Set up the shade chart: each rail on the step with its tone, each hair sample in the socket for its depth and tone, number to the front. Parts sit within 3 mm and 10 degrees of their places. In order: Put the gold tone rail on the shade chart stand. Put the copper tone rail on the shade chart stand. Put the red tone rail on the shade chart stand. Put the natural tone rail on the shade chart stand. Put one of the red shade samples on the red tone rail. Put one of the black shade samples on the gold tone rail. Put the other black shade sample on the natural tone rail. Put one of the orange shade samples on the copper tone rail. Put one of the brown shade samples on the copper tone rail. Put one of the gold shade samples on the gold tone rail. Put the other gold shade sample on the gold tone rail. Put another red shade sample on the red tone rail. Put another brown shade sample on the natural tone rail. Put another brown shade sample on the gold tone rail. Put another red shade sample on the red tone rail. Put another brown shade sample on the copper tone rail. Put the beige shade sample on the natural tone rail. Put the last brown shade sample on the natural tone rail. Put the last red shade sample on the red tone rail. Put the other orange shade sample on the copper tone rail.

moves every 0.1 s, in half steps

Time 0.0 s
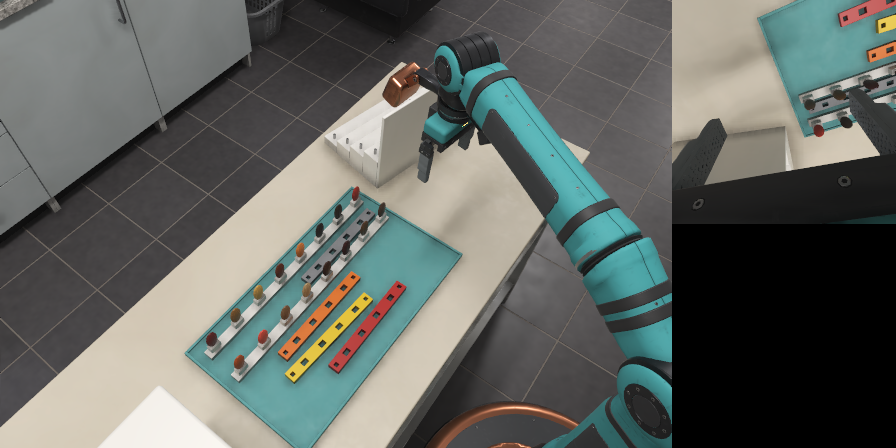C554 R553700436500600500429500430110

R500498498
B500497500
B502488500
B504475500
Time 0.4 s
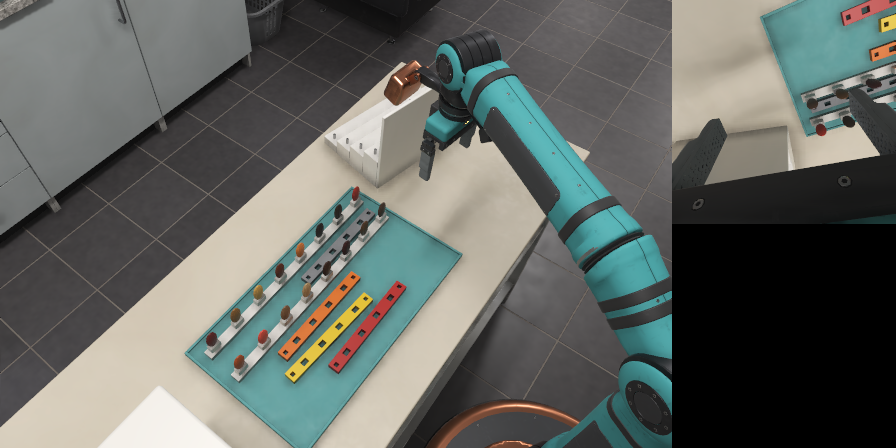C554 R555700439500600500429500430110

B505463500
B506453500
B507446500
R504498499 B508440500
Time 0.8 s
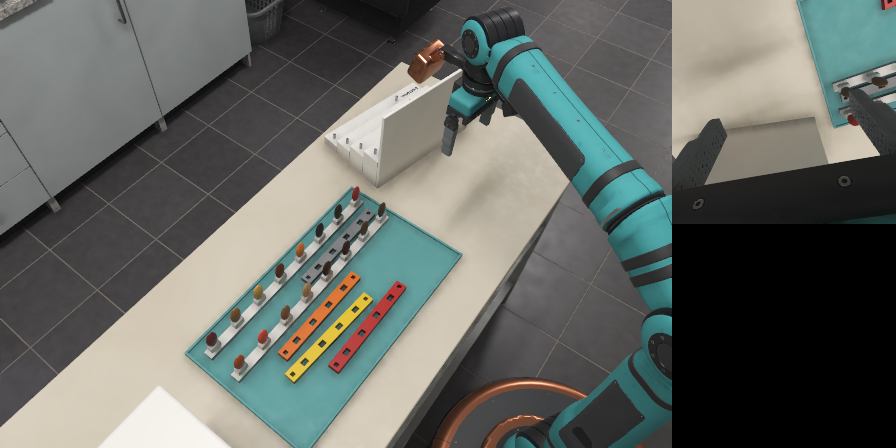C554 R566700453500600500429500430110

B508437500
B508436500
B508438500
B508442500
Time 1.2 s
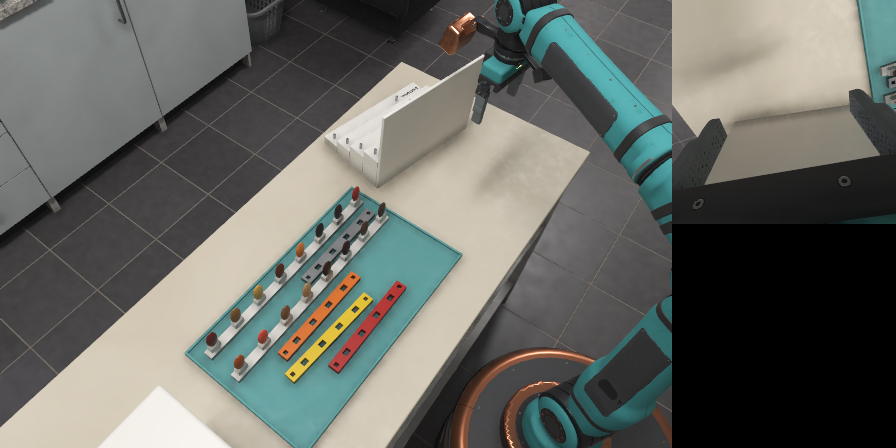C554 R586700478500600500429500430110

B507449500
B506458500
B504468500
B503480500
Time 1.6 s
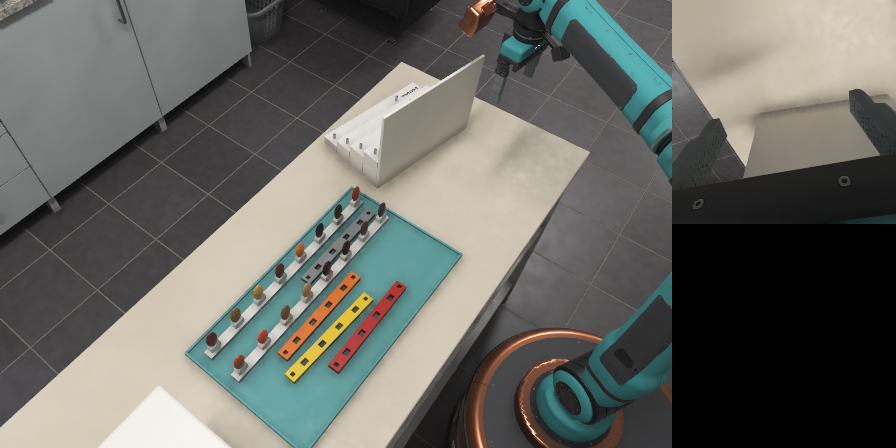C554 R596700491500600500429500430110

hold
hold
hold
hold
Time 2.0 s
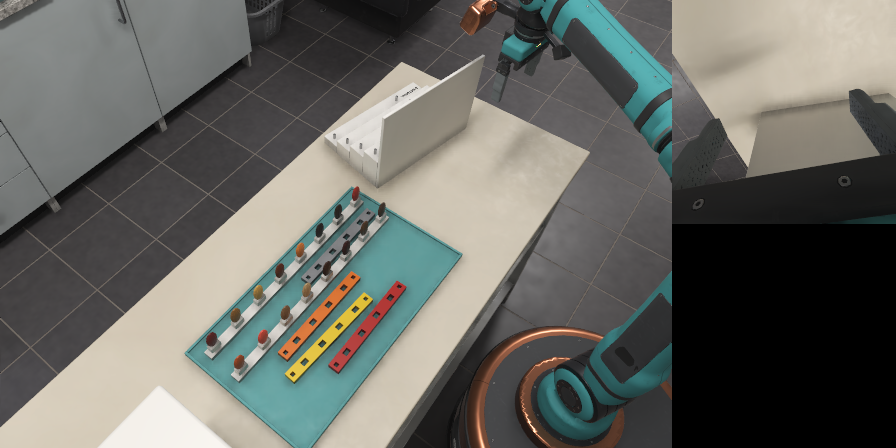C554 R596700491500600500429500430110

hold
hold
hold
R485508480500492500460
R468518460500486502460
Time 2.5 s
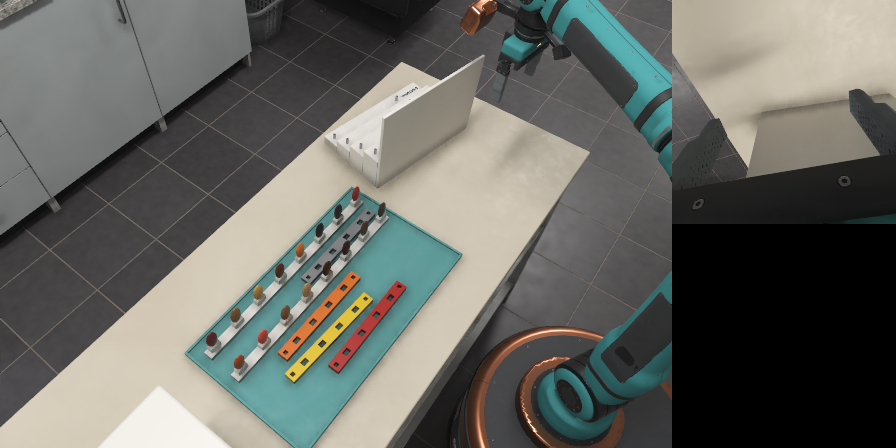C554 R596701491500600500429500429102

R447528437500476502460
R437536422501472504460
R428542415501468504467
R427544413501466504500
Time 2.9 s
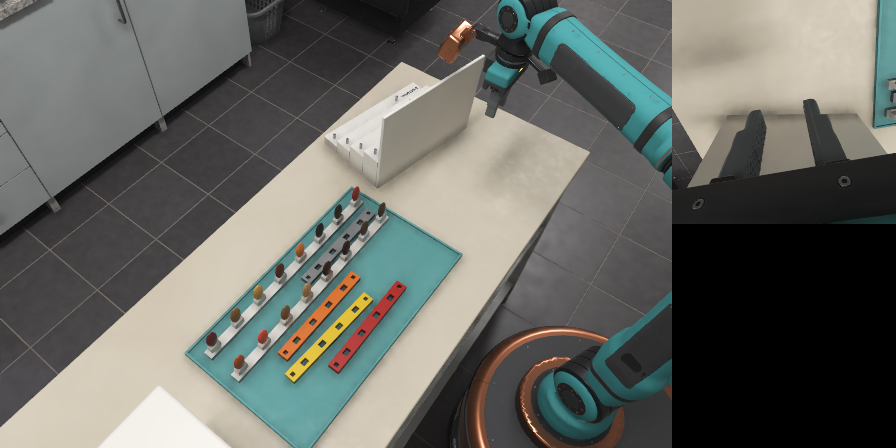C554 R585707478499600500442499418034

R425542411499466504500
R425544411499466504500
R425544411499466504500
R425544411499466504500
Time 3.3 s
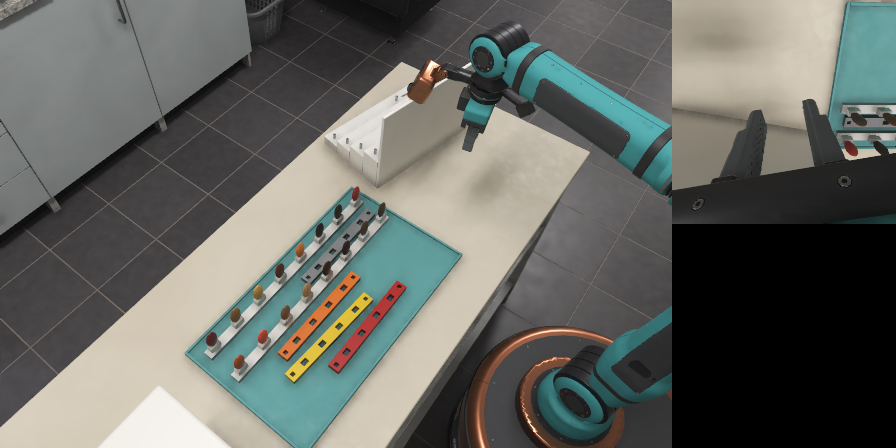C554 R571716462497600499462498407034

R425544411499466504500
R425544411499466504500
R427544411499466506500
R427542411499466506500
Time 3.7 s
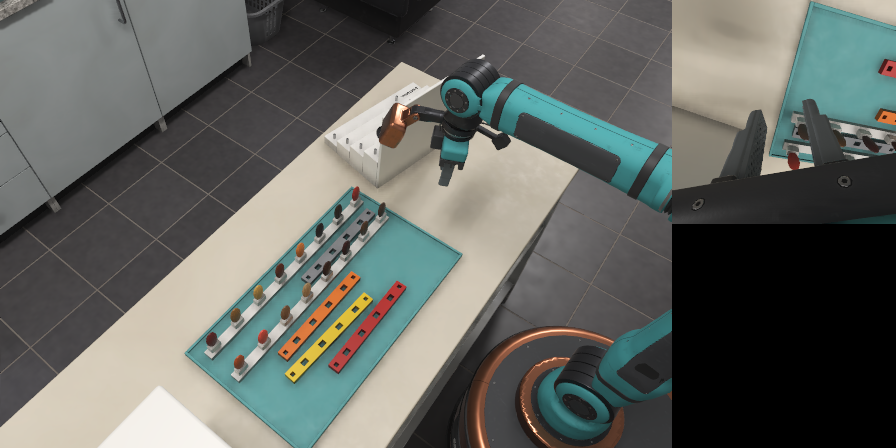C554 R557725446495600498484497401034

R425544411499466506500
R425544411499466504500
R425546411499466504500
R425544411499466504500
